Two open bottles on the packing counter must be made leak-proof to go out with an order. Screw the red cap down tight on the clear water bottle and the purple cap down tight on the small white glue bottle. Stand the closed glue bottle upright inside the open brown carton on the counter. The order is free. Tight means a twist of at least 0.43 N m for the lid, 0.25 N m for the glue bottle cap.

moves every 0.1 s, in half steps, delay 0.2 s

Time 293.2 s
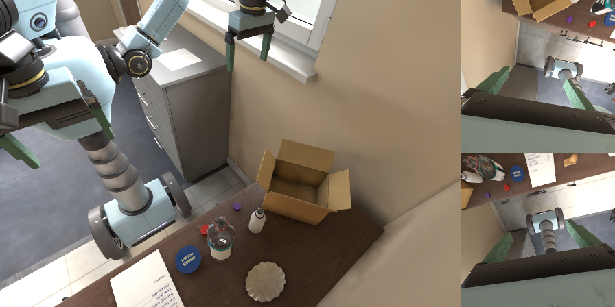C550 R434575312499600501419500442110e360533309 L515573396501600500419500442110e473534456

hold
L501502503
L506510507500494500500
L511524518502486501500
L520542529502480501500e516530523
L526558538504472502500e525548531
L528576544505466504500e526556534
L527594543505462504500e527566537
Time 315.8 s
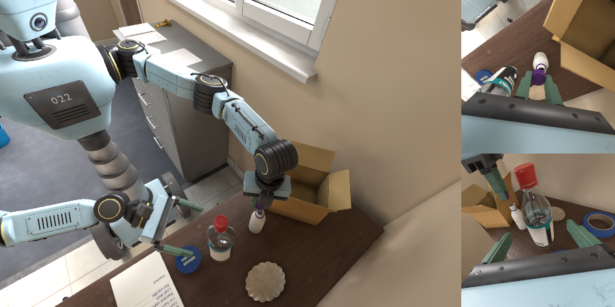C550 R484644302591539489488500401110e362613290 L529640320499600500600501494026e488590383

hold
L502502501
hold
L500500500
hold
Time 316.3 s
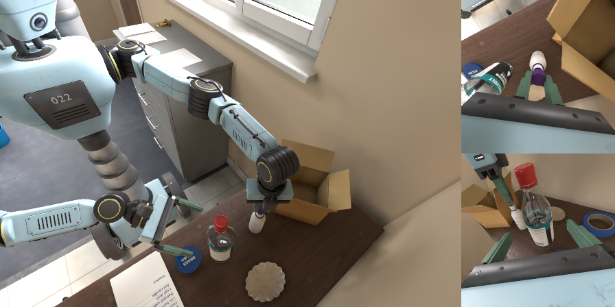C550 R484644302591539489488500401110e362613290 L530644319500600500600500503026e485591378

hold
L500502500
L500510500
L500518500
L500518500
L500514500
L500512500
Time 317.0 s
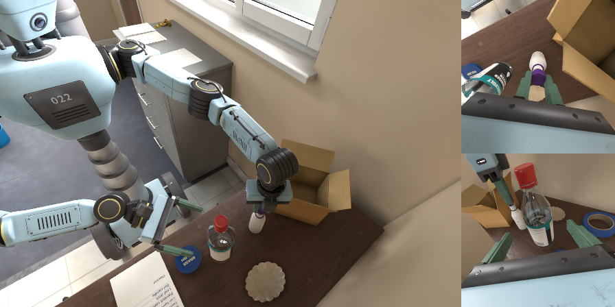C550 R484644302591539489488500401110e362613290 L530645319500600500600500502026e485592378

L500512500
L500510500
hold
hold
hold
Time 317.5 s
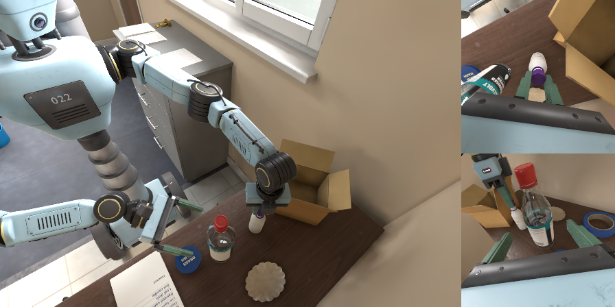C550 R484644302591539489488500401110e362613290 L530649319500600500600500502026e485594378

L500506500
L500512500
L500514500
L498510499500506500500
L498510499500542500500
L500510500499582502500
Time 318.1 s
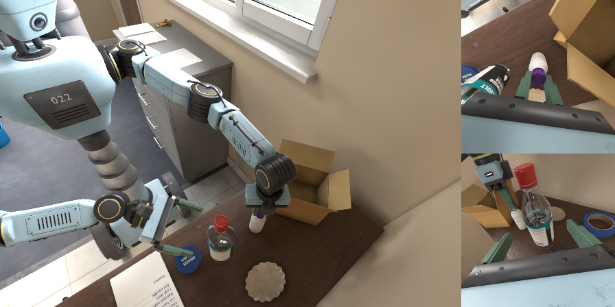C550 R484644302591539489488500401110e362613290 L530650319500600500600500502026e485595378

L500510500501600503500e499498502
L499510502502604501500e502496501
L499510502502604501500
L502510501501604503500
L499510502501604503500
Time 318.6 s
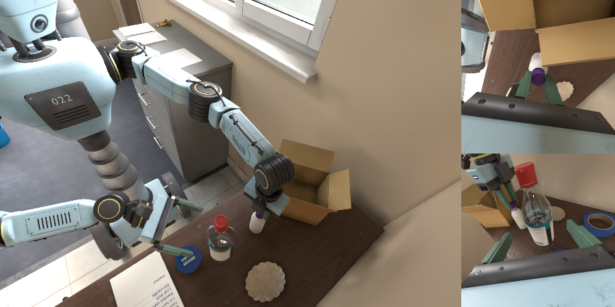C550 R484643301591539489488500401110e362613289 L530650319501600500572499430026e485594378

L500510500500606500500
L500510500500606500500
L499510502502604501500
L499510502502604501500
L499510502501604503500
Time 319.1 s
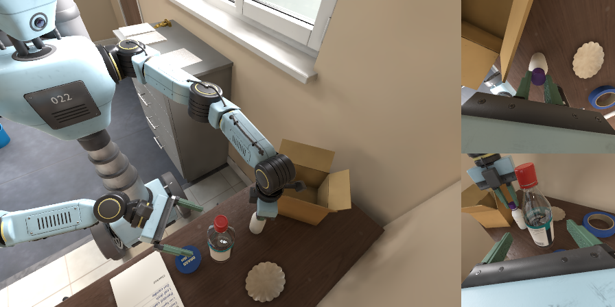C550 R484644302591539489488500401110e362613290 L530651319500600499473500404026e485594378

L499510502501604503500
L499510502502604501500
L500510500502604501500e497496501
L500510500501604503500
L497510501501604503500
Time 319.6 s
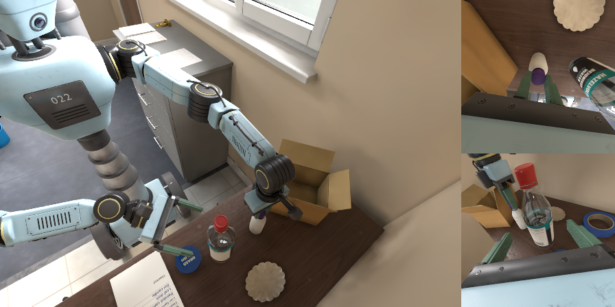C550 R484644302591539489488500401110e362613290 L530651319500600500409500459026e485595378

L497510501502604501500
L497510501501604503500
L497510501501600503500
L497508501501578503500
L497508501501554503500
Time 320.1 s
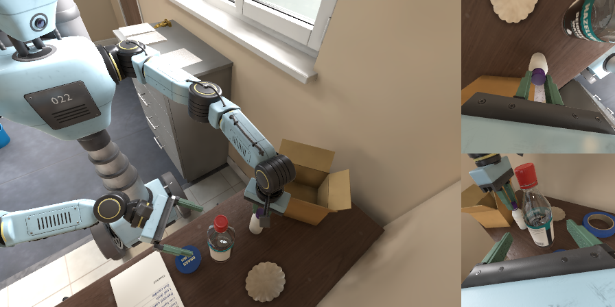C550 R484644302591539489488500401110e362613290 L530651319501600499414501552026e485594378

L497508501502528501500
hold
hold
hold
R511472520499496497466 L493472506501496503500
R520442542498490495500 L489434510501492503500
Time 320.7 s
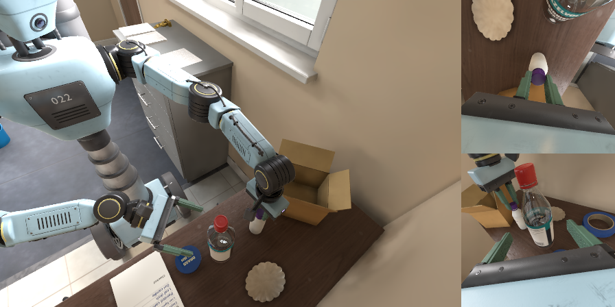C550 R484644302591539489488500401110e362613290 L530651318501600500436501577026e485594378

R525420560499486493500e512478503 L484402517500488500500e529452542
R526414564500484491500e529452504 L475394521500486500500
R529412566500484491500e532440506 L470392523500486500500
R533412568500484491500 L468394527500486500500
R537418568501484492500 L465394528502484501500
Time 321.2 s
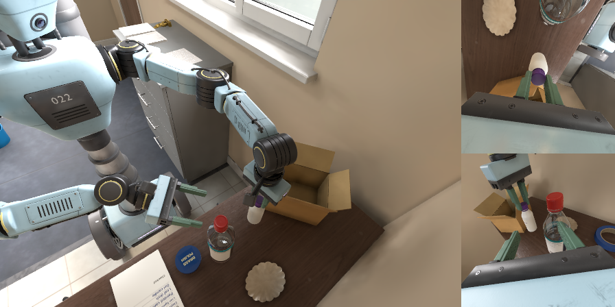C550 R489628313594534498497500400076e366606290 L526633322500600500430500572026e491586387

R541424560501484492500 L465394528501484503500
R540446547501486494500 L466396526500486500500e501442527
R536470532500490496500 L468402527500488500500e496428527
R521486516 L472418522500490500500e492434523
L480440515500492500500e490446513
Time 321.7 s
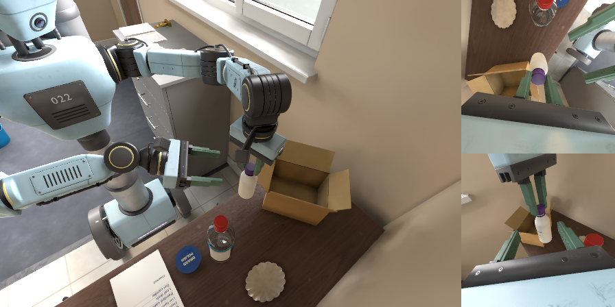C550 R499607329596527511512500401076e377592296 L517604329500600500421500561026e494573396

L490470507e493470506
R501500498 L497490501500498500500
hold
hold
L500500500
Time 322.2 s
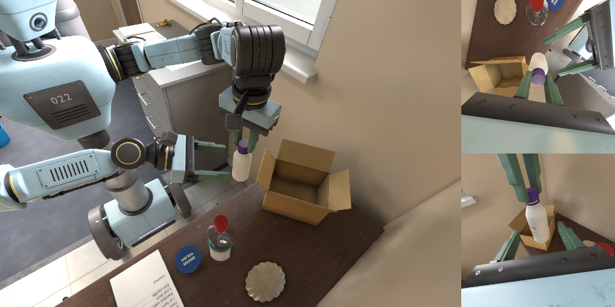C550 R502605331596526513514500401076e379590298 L512591333500600500417500556026e492561400

hold
hold
R521514503500500500488
R543526506
R559528511
R559520509
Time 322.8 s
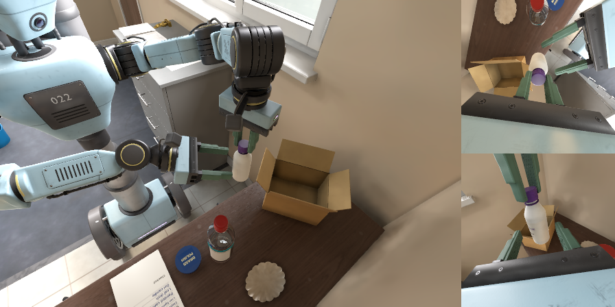C550 R505607332596526513514500401064e381590300 L512591333500600500417500556026e492562400

R548512506
R533508504
R519502502
R506500501
hold
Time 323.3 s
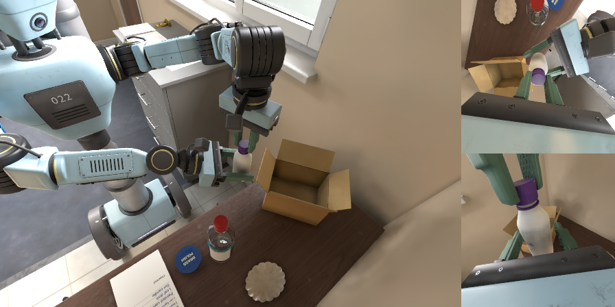C550 R518612334596526513514500401064e392588313 L513591333500600500417500556026e492562400

R498500499500500500475
R500500500
hold
hold
hold
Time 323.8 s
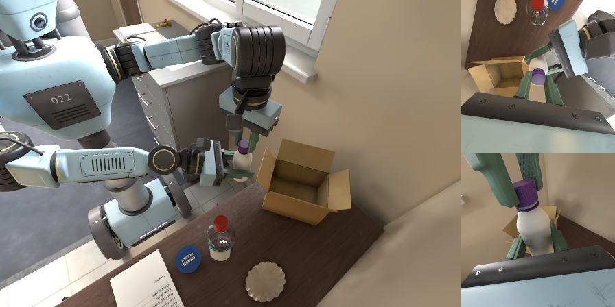C550 R518612334596526513514500401044e393587314 L513591333500600500417500556026e492562400

R500500500500500500495
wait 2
L500498500501538503500
L500498500501574503500
L500500500501586503500e496490505
R500502500498500499500 L499500502502588501500
L497498501500590500500
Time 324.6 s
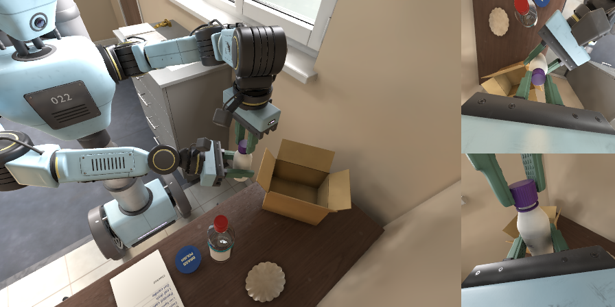C550 R518612334596526513514501401043e393587314 L513591333500600500442500581026e492562399

L498500499501588503500
L499500502502568501500e499498497
L497500501502548501500
L498498504504526502500
hold
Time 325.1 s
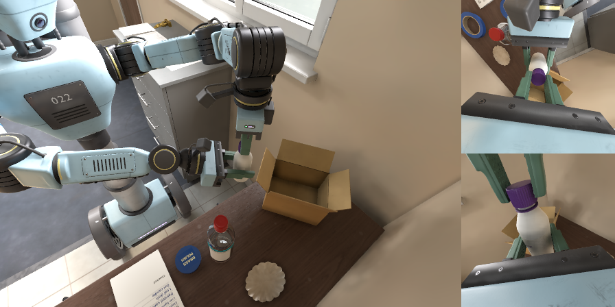C550 R519612333596526512512500401044e393589315 L513591333500600499509501600026e492561400

L497500501502506501500
hold
hold
L497500501502506501520
hold
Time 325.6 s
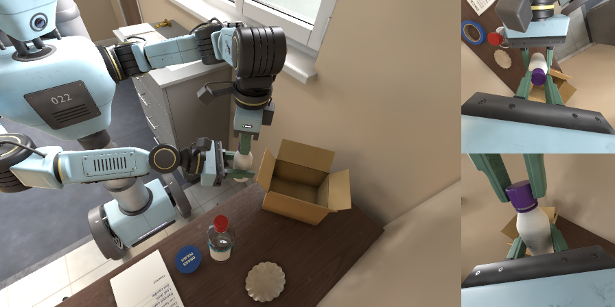C550 R519612333596526511511500401043e393589315 L513591333500600499515501599026e492561400

L499500502
hold
hold
hold
hold
L497502501501464503500
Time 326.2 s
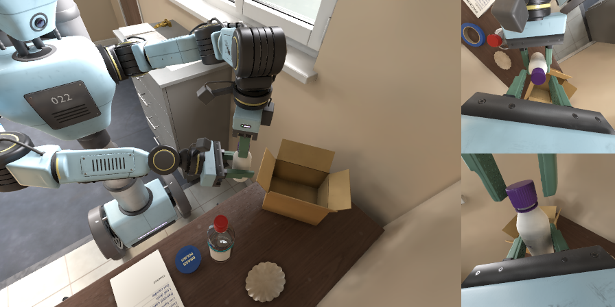C550 R518612334596526513514500401043e393587314 L513591333500600500518500598046e492561400

L497504501501428507500
L497504501499416508500e502500505
L498502499496416509500
L500500500494414508500
L500500500494414508500
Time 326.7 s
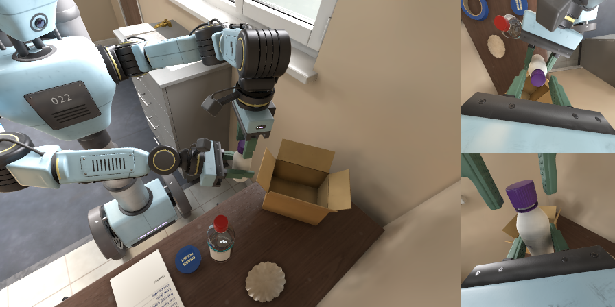C550 R518612333596526513514500401043e393588314 L512592333495600498468500595046e492562400

L498500499495416506500e507498527
L500500500493416506500
L501500498491416505500
L503500499490416502500
L503500499489414499500e506496536
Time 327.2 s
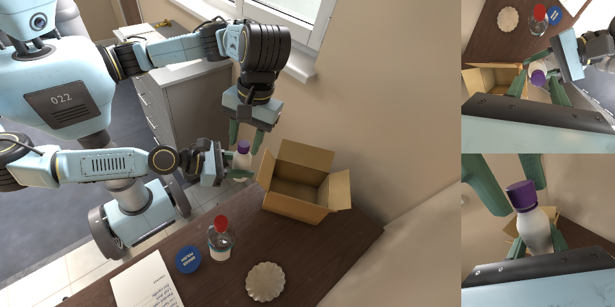C550 R518612334596526513514500401043e393587314 L512592333494599487409500542046e494562406

L500498500489414499500
L500498500489416499500
L503500499490414498500e499488517
L503500499491416496500
L500498500492420494500
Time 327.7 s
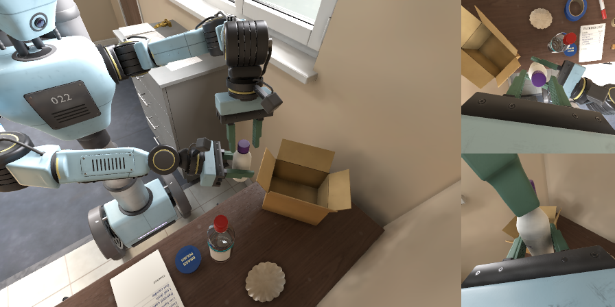C550 R518612334596526513514500401043e393587314 L513592333509597477407500464046e496562414

L499500502495450496500
L500500500498482499460
L500500500500498500460
L500500500500502500462
hold
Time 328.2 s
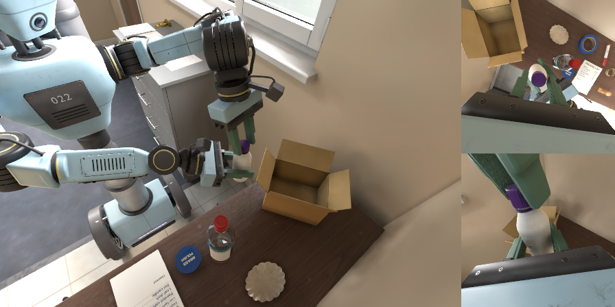C550 R518612334596526513514500401043e393587314 L513592333522596480433500425031e495559415

hold
hold
R500498500500500500529
hold
hold
hold
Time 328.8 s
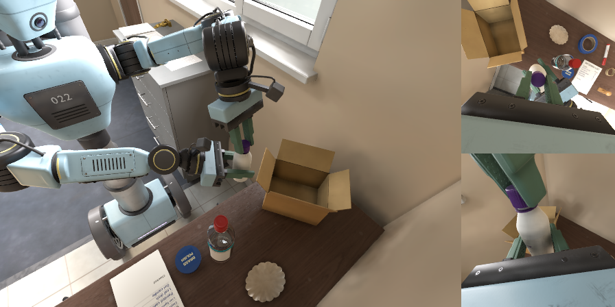C550 R519612333596526513513500401050e393588315 L513592333522595480433500426026e495559415

hold
hold
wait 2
R464494497500500500508
R430482490 L504502502500498500500
R416474482 L526516510500496500500
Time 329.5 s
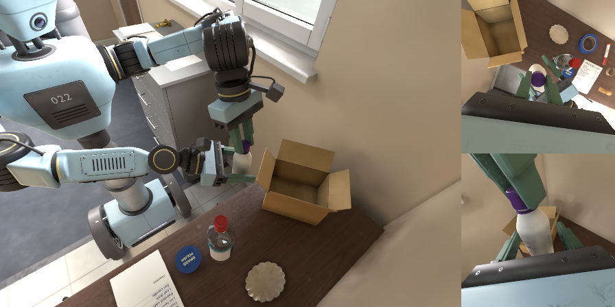C550 R518612334596526513514500401073e393588315 L513592333522596480433500426026e495559415

R422476489 L556534521500494500500
R455488497 L580548532500490500500e511524520
R485496500 L590554534500488500500e510524518
L592556533500488500500e509528513
L592556535500490500500e509530509
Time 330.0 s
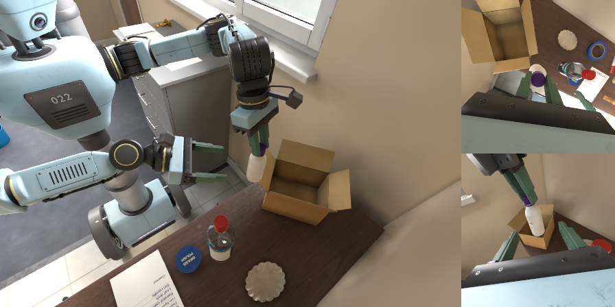C550 R500607331596526513513500401080e378592297 L526600338523596481437500422026e497563418

L588558534500490500500e506528505
L586562533501488498500e505530498
L583568531501488498500e505530489
L577576529500488500500e503532484
L564586525500488500500
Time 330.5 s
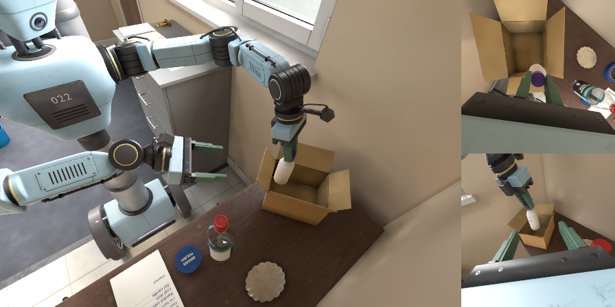C550 R500607331596526513513500401080e378592297 L551617347524596484446500416026e499571419

L549592518501490498500
L527588508499494497500
L510580502498496499500
L500562500
L498548499
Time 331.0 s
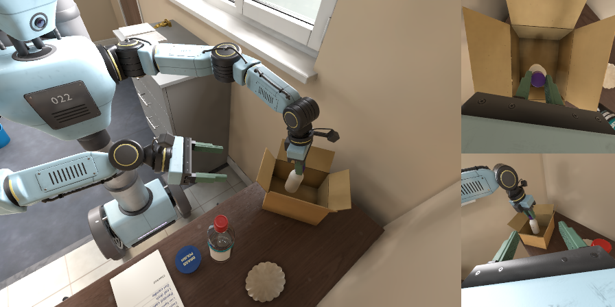C550 R500607331596526513513500401080e378592297 L564641352526596486454500411026e500582415

L498532499
L500520500
L498510499
L498502499
hold
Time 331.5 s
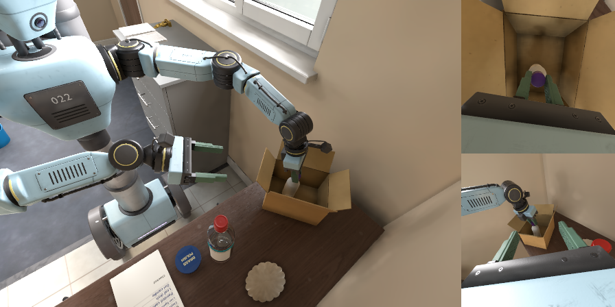C550 R500607331596526513513500401080e378592297 L565651352526596486454500411026e500588414

hold
hold
L500502500500500500526
hold
hold
hold
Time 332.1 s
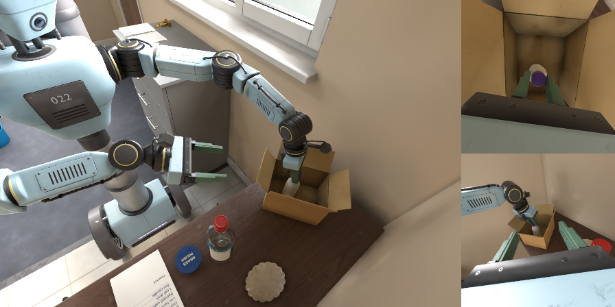C550 R500607331596526513513500401080e378592297 L564651352526595486454500411037e500588414

L498492499
L500460500
L500426500e501462503
L500410500e500456500
L500414500e499464497
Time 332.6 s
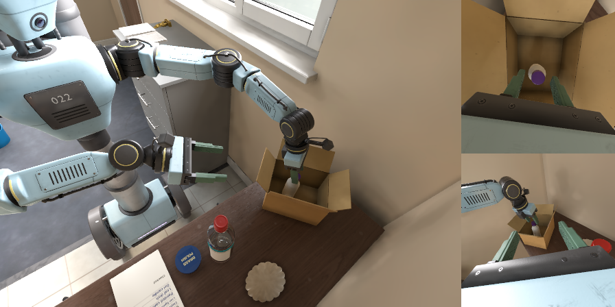C550 R500607331596526513513500401080e378592297 L564645352526595486454500411052e500586415

L502448501e499480497
Le500490496
hold
hold
L498500499
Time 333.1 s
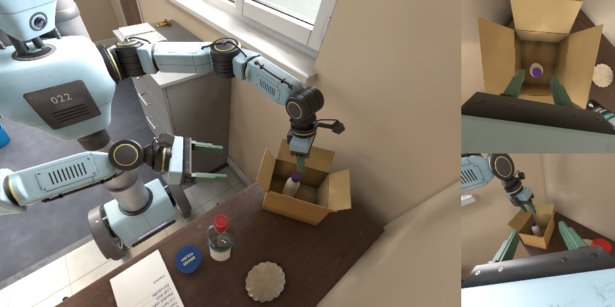C550 R500607331596526513513500401080e378592297 L564631352526596486454500411052e500578415

hold
hold
hold
hold
hold
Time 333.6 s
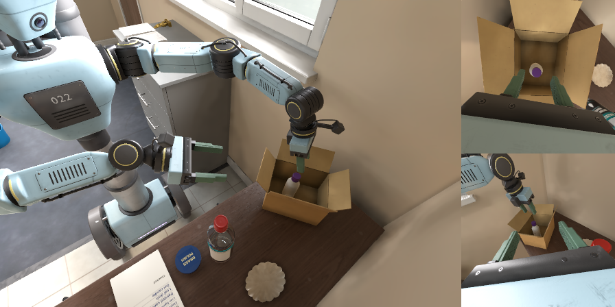C550 R500607331596526513513500401080e378592297 L564631352526595486454500411052e500578415

hold
hold
hold
hold
hold
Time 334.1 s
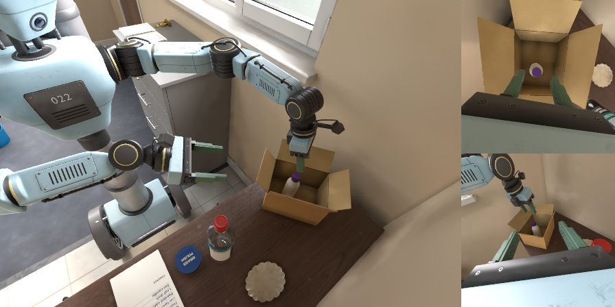C550 R500607331596526513513500401080e378592297 L564631352526596486454500411052e500578415

done
